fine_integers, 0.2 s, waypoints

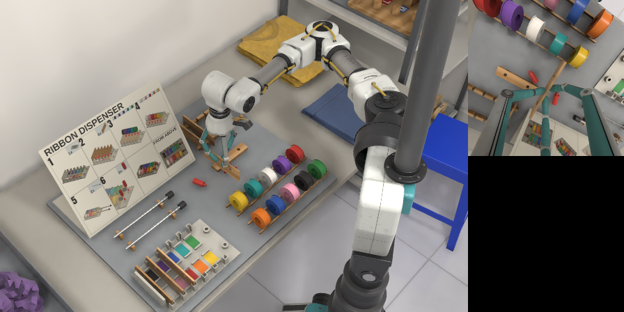R 479 -236 110, 0 -1 -100, 48 88 0, 12, tips 0 -7 199, 13 6 199, -14 6 199. Base. Camera 121 876 1449, 18 -64 -75, -96 -27 0
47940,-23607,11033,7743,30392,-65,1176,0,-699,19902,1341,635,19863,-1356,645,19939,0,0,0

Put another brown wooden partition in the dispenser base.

47846,-16836,11149,7744,30444,-7,0,0,197,19602,1144,-38,19681,-1161,-34,19779,7,3,2
